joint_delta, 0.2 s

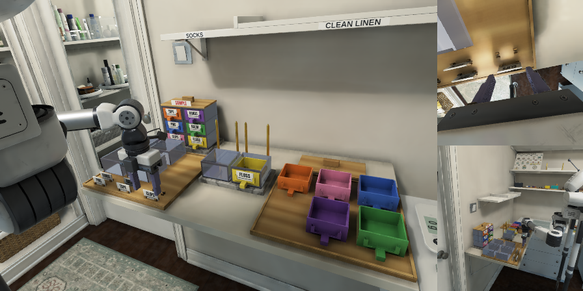R joints -86 92 88 141 88 90 125, 535 81 54, 0 0 -100, 0 -100 0, 66. Torso joints 654. Base. Camera 89 -408 456, 80 43 -42, 45 -89 -8

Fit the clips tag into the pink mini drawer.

R500493519501520493499500 B500500500
